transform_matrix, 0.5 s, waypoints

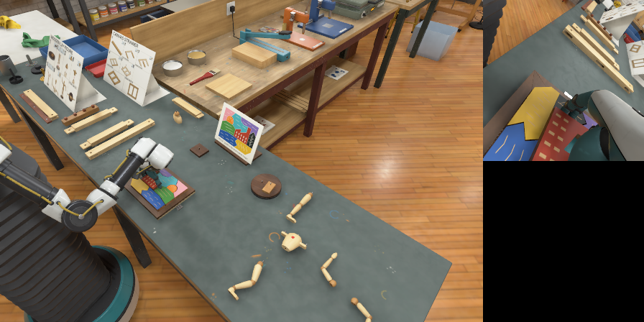R 408 -339 925, 3 0 -100, 16 99 1, 83, tips 15 -1 125, 24 97 126, 7 96 125, -10 43 56, -22 42 51. Base. Camera -100 -1113 1887, 59 39 -71, 55 -83 0
matrix: -0.986 0.161 0.033 0.408 0.161 0.987 0.000 -0.339 -0.033 0.005 -0.999 0.925; gripper: 0.083; thumb: 0.015 -0.001 0.125; index: 0.024 0.097 0.126; middle: 0.007 0.096 0.125; ring: -0.010 0.043 0.056; little: -0.022 0.042 0.051
base: 0.000 0.000 0.000

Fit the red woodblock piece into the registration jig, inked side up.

matrix: -0.987 0.161 0.031 0.409 0.161 0.987 0.001 -0.346 -0.030 0.006 -1.000 0.961; gripper: 0.096; thumb: 0.015 -0.014 0.122; index: 0.024 0.106 0.125; middle: 0.007 0.108 0.125; ring: -0.010 0.041 0.062; little: -0.021 0.038 0.058
